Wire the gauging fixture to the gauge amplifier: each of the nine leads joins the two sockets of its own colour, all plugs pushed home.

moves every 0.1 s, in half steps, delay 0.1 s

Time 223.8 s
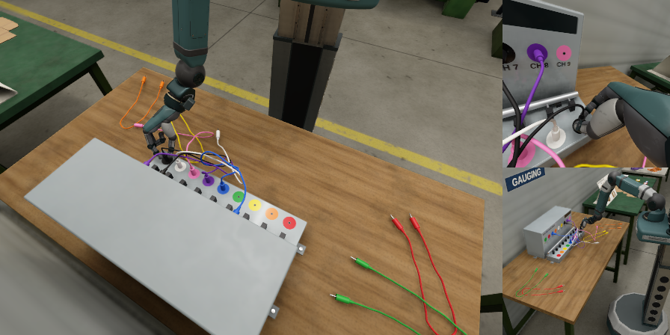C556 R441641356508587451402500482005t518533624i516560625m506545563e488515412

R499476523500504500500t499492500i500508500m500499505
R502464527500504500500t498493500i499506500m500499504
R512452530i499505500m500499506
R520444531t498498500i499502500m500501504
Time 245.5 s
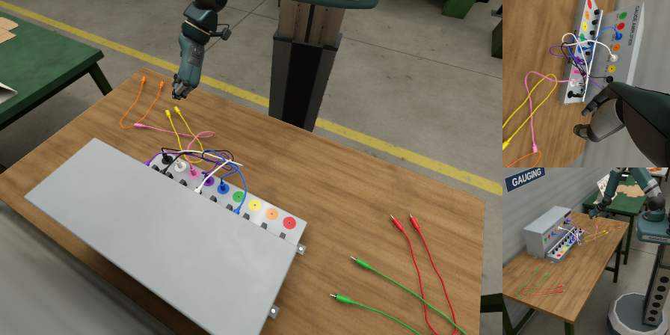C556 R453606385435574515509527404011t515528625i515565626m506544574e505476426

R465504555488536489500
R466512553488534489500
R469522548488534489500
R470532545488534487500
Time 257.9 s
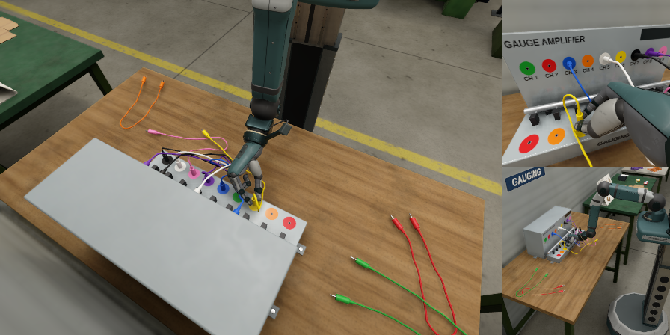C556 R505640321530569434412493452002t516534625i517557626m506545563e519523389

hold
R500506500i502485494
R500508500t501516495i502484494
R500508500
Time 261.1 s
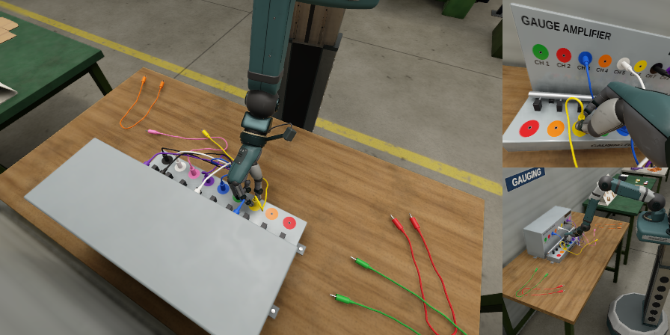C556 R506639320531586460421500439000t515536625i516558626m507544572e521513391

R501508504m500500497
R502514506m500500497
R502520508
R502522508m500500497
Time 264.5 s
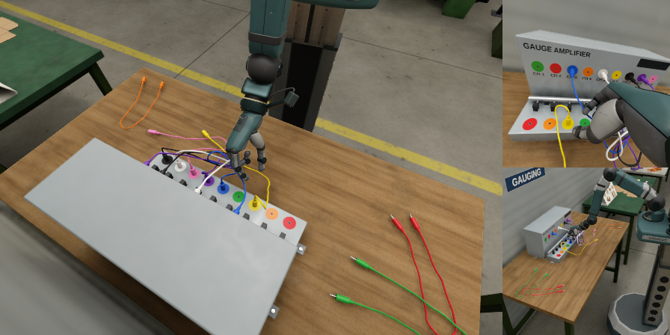C556 R505625332529587460419500441016t515525624i515569625m506543575e520497398

R458498568506506505500t501512497i501489497m500500498
R449500579508508506500t499495501i499504501m500501501
R446500586509508508500
R442498590509510508500i499506502
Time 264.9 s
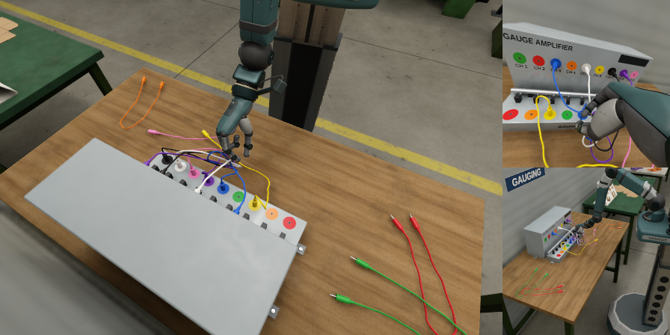C556 R497625345524589462417499445001t516535623i516560623m506543573e515494402

R440500590510510505500m500500501
R440500590510512505500
R440500590510512505500
R442506590510512505500
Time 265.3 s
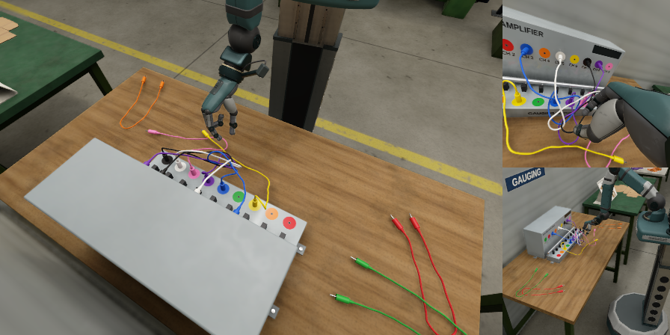C556 R485625364517593467413499451012t515528624i515566625m506544574e506491409

R444514587510512505500
R443526585510512505500
R446538580512512505500
R451548572511510503500
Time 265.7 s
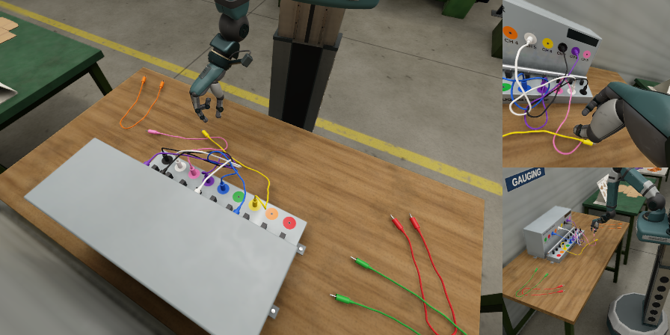C556 R473628382511595472409499459012t515528624i515566625m506544574e497491417

R460554561509506503500
R470556543509502503500
R480552529509498503500
R490542516507496502500
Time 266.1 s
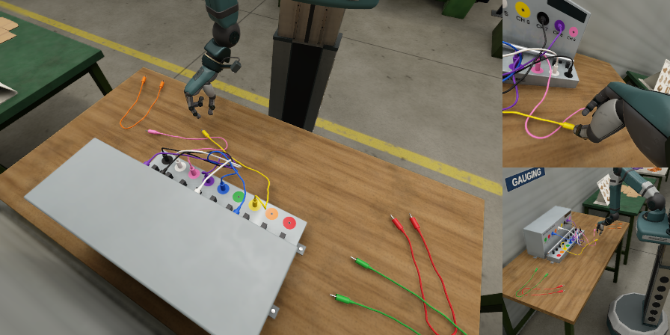C556 R465639394508597478407500463012t515528624i515566625m506544574e487500420

R495530506504496501500
R498516501
R498506501
hold
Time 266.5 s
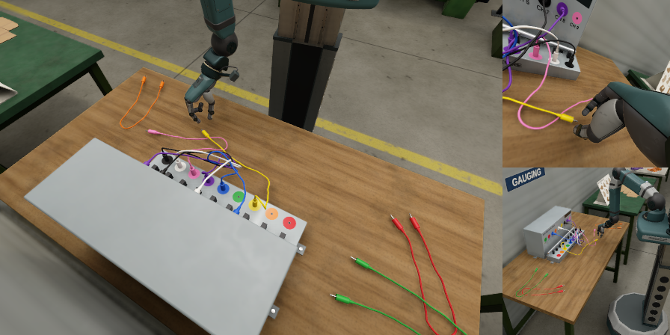C556 R464645396508598482408500461012t515528624i515566625m506544574e484506420

hold
hold
R501506489503492503500t501501500i500499500
R502514479508484504500
R502522468513476507500t500501500
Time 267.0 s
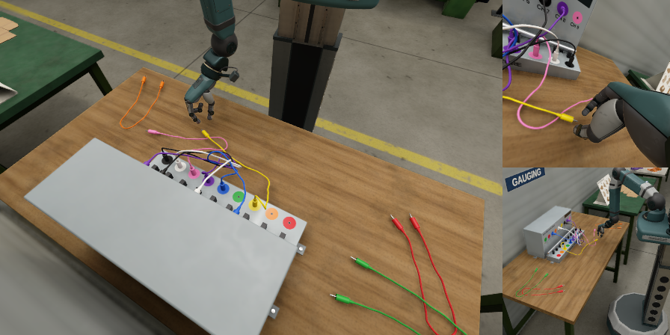C556 R464646395508598483409500459012t515528624i515566625m506544574e484507419

R502528466513474507500
R500530475511478507500
R502530487508484506500
R502524493505490503500
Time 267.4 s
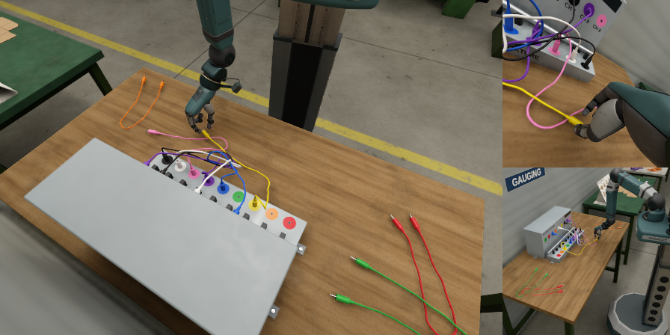C556 R464651390505600492417500445011t515529624i515565626m506544574e486511416

R501518497
R500510500
hold
hold
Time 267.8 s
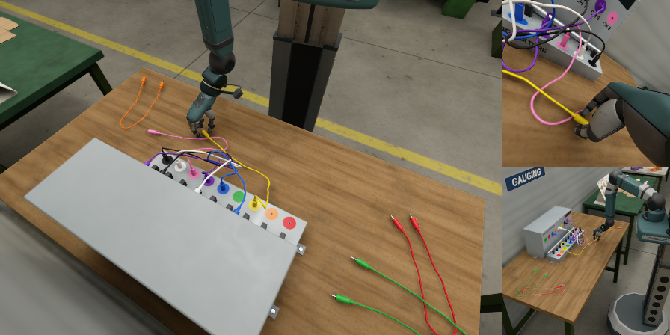C556 R464655389504600495419500441011t515529624i515565625m506544574e485515414

Rt500505500i500495500
hold
Ri500494500
Rt500504500i501494500
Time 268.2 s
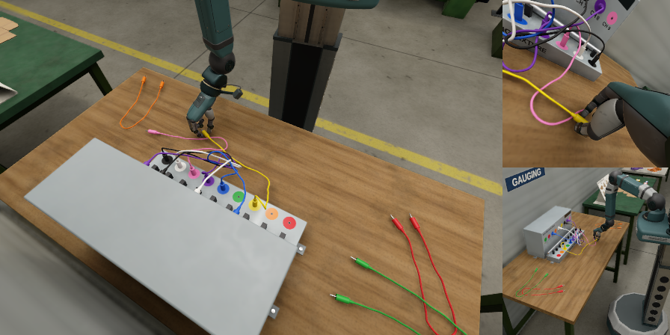C556 R464655389504600495419500441005t515533624i515562626m506544574e485515414

Rt500504500i501494500
Rt500501500i500496500
Rt500502499i500496498m500500499
Rm500500497
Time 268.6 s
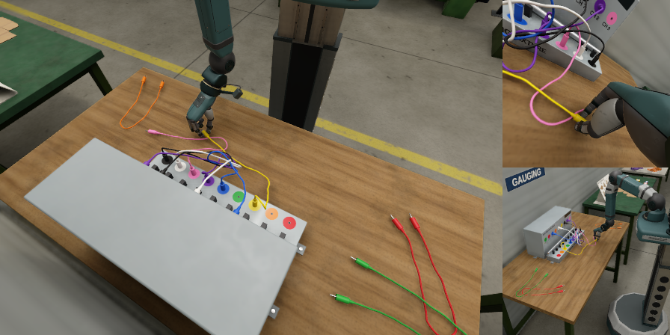C556 R464655389504600494419500441003t515534625i516559627m506544574e485515414

R501502502503494503500
R497502505509482510500i500498499m500500497
R497502505514474512500
R496504508517470514500
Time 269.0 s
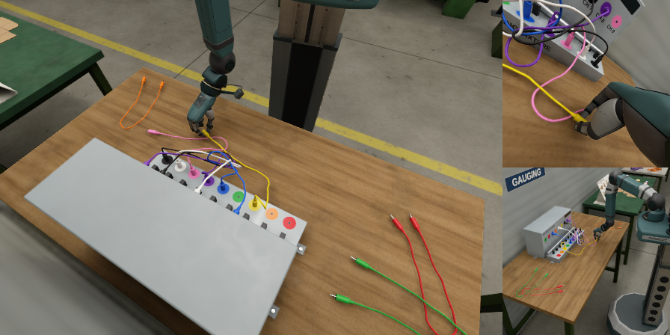C556 R464655390501600498423500437003t516533624i516558625m506544572e485515414

R496504508516470516500
R499504509516470516500
R499504509514470519500
R499504509514470519500
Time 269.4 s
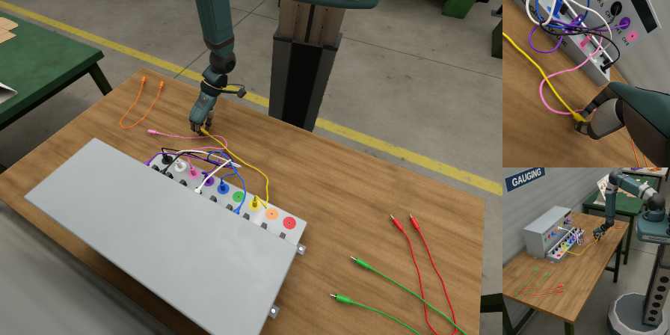C556 R463655391488599509439500421003t516534624i516559625m506544571e486514414

R499506509512472519500
R501506508512472519500
R501506508511472522500
R501506510512472524500
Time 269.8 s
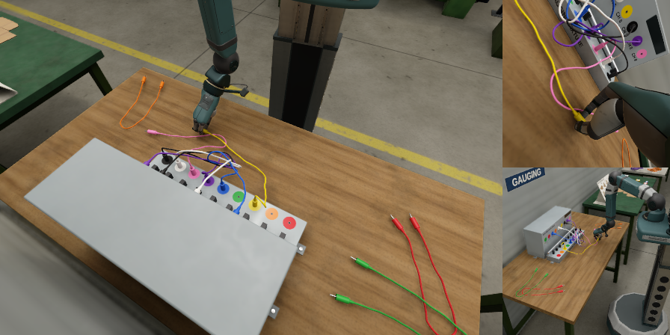C556 R462655393472595513457500410002t516534624i516559625m506544571e486516414

R501506510510474524500
R501506508508476525500
R501506508508476527500
R501508510509476529500
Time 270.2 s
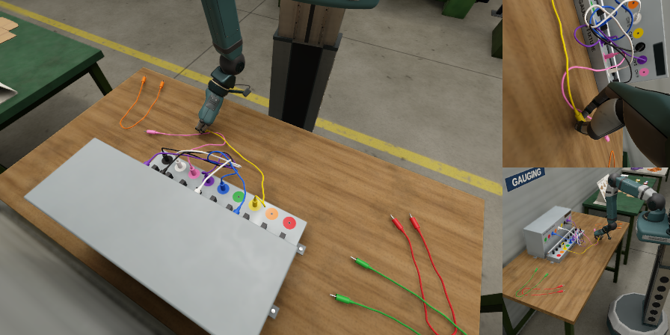C556 R462655394454588512473500404002t516534624i516559625m506544571e486519413

R501508510507478529500
R502508508505480530500
R502508506503480530500
R502510506504482532500
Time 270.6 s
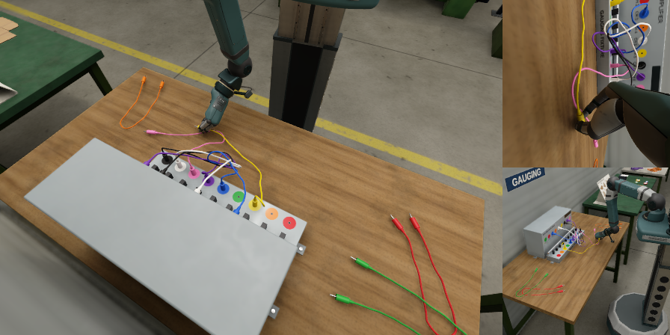C556 R461656396435576507489500401002t515535624i516559626m506544571e485525412

R502510506502484533500
R502510506502484533500
R501508504502488527500
R501506502500494515500
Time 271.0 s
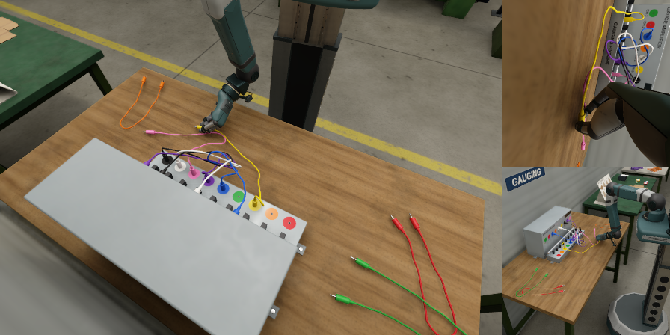C556 R461656396419559500500500400002t515535624i516560626m506544571e485535411

hold
hold
Rt501503500i501494499
R500500500t501507498i502490497m500500498
R499492498t501512496i502486495m500500497
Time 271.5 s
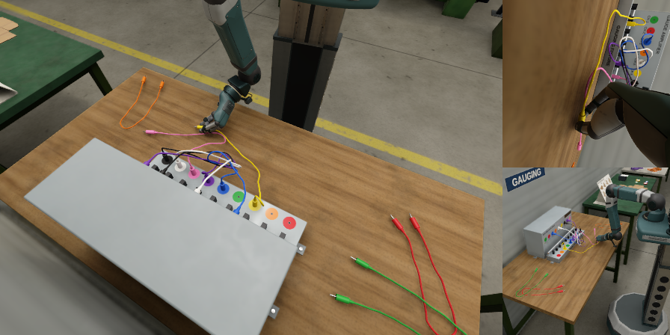C556 R461656396417556498502500400002t515535624i516559626m506544571e485538410

R501482496502498499500i502486495m500500497
R501466491505496503500t501510497i502488496m500500497
R501454489509492503500t500506498i501493498m500500497
R500444487514490504500t500505499i501494499m500500497
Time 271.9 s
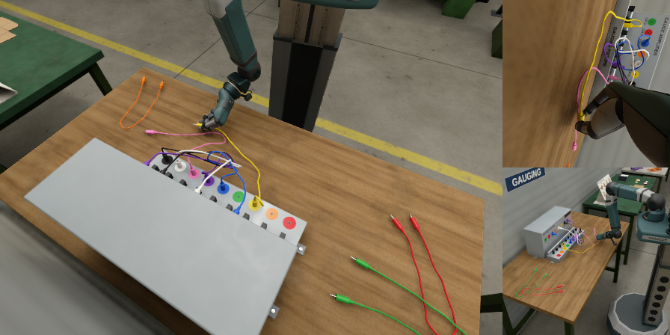C556 R461651395417555498504502400001t515535624i516558625m506544567e486534410

R502438485518486505500
R504432480521484508500
R504428473523480507500i501494498
R505424469523478507500
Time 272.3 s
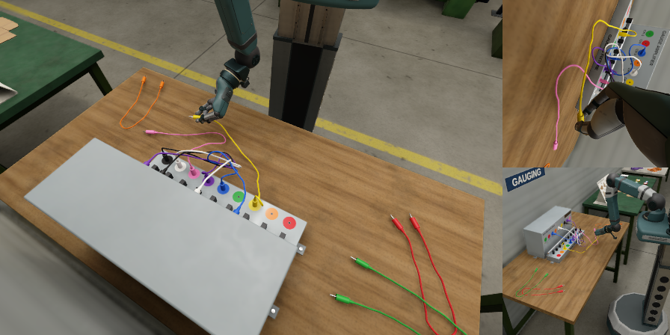C556 R462638391415552496514516402002t515534624i516558626m506544565e489518409

R506422467523478507500t501507498i501493498
R506418467524478509500t501506498i501494498
R506418465524476509500
R506422460523476507500
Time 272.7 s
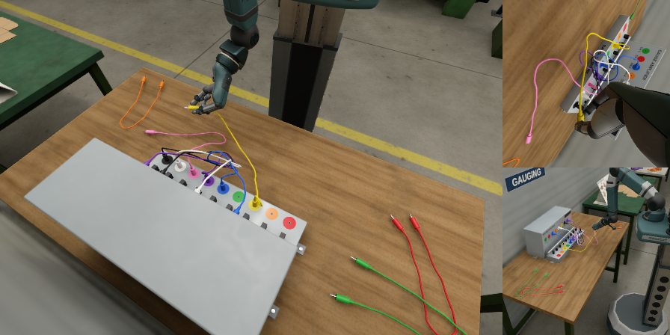C556 R463621384413548491528534410002t515534624i516558626m506544565e497498412

R509432455521476508500t501507498
R510446446521474508500t500506498
R510462438522472510500t500507498
R512478425522470510500
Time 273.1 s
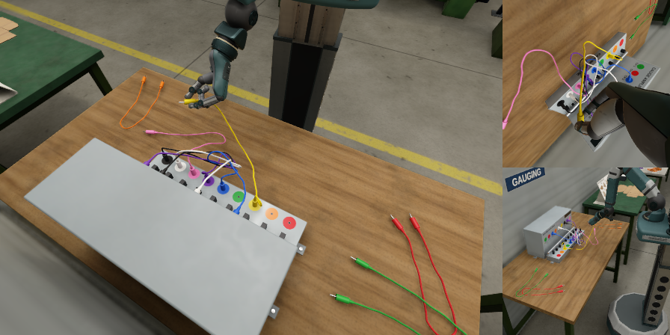C556 R465608374412545482541549423002t516534624i516558626m506544565e507482417

R514492418519468509500t501508498i501492497
R517500413519468509500t501509498i501491497m500501499
R516500411519468509500t501511497i502490497
R516500411519468509500t501512496i502489496m500501498
